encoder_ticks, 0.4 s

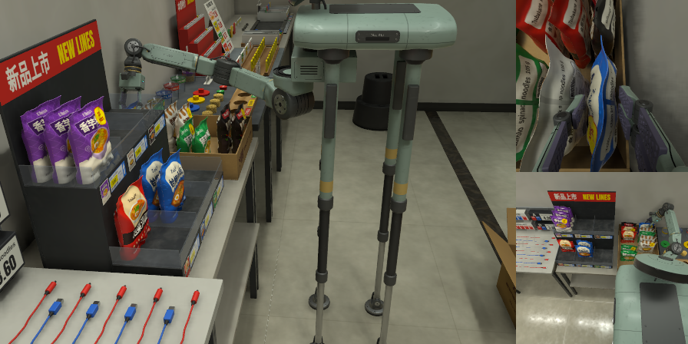R joints 46 93 -73 57 -67 99 -73, 846 -85 931, 0 50 -86, 100 0 0, 46. Torso joints 600. Base. Camera 122 1597 1568, 13 -88 -46, -99 -13 -3
2576,3108,1217,2700,1289,3169,1216,46,600,0,0,2048

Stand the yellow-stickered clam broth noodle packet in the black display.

2574,3106,1216,2697,1288,3171,1209,39,600,0,0,2048
